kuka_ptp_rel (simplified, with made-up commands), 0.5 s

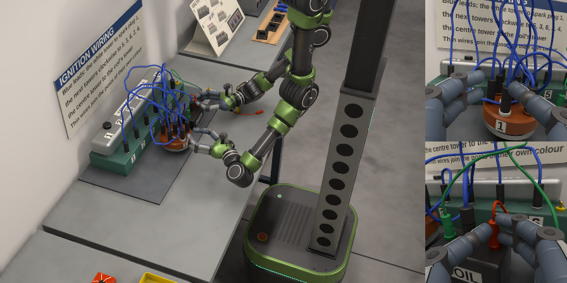R joints -33 -1 49 -39 47 115, 485 69 81, 94 35 2, 35 -93 5, 3, tips 0 -13 144, 12 8 146, -12 8 146. L joints 62 -11 64 85 -109 -43, 395 318 136, 98 -10 16, -10 -99 0, 28, tips 0 23 146, 12 -22 147, -12 -22 147. Torso joints 797. Base. Camera -205 1598 1420, 28 -68 -68, -93 -38 0

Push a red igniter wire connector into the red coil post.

R: PTP_REL {A1 -0.35, A2 0.27, A3 -0.44, A4 0.07, A5 0.42, A6 0.23}
R: GRIP(12.9)
R: SET_thumb({thumb_x 0.0, thumb_y -17.8, thumb_z 5.7})
R: SET_index({index_x 0.0, index_y 16.6, index_z 4.8})
R: SET_middle({middle_x 0.0, middle_y 16.6, middle_z 4.9})
L: PTP_REL {A1 0.02, A2 0.05, A3 -0.08, A4 -0.01, A5 -0.01, A6 -0.02}
L: GRIP(27.4)
